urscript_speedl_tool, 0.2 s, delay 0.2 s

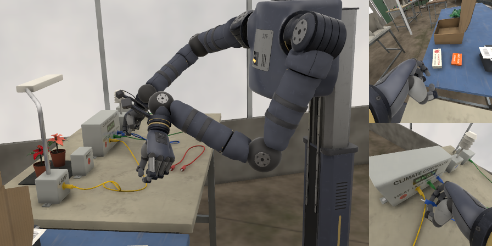R -264 512 1683, -28 94 -18, -37 7 93, 1, tips 18 34 106, 18 57 108, 7 44 63, -10 41 57, -22 42 51. L -129 436 1036, -40 90 -15, -36 0 93, 13, tips 17 -28 106, 17 -67 108, 7 -44 74, -10 -40 66, -21 -40 59. Base. Camera 571, -1 27 96, 100 4 0

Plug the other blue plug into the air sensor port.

speedl(in_tool([-0.099, 0.199, -0.051, -0.05, 0.04, 0.46]), a=5) # right
rq_move(254) # right
set_thumb([0.000, 0.000, 0.000]) # right
set_index([0.000, 0.000, 0.000]) # right
set_middle([0.000, 0.000, 0.000]) # right
set_ring([0.000, 0.000, 0.000]) # right
set_little([0.000, 0.000, 0.000]) # right
speedl(in_tool([0.000, 0.000, 0.000, 0.00, 0.00, 0.00]), a=5) # left
rq_move(222) # left
set_thumb([0.000, 0.000, 0.000]) # left
set_index([0.000, 0.000, 0.000]) # left
set_middle([0.000, 0.000, 0.000]) # left
set_ring([0.000, 0.000, 0.000]) # left
set_little([0.000, 0.000, 0.000]) # left
set_base([0.000, 0.000, 0.00])
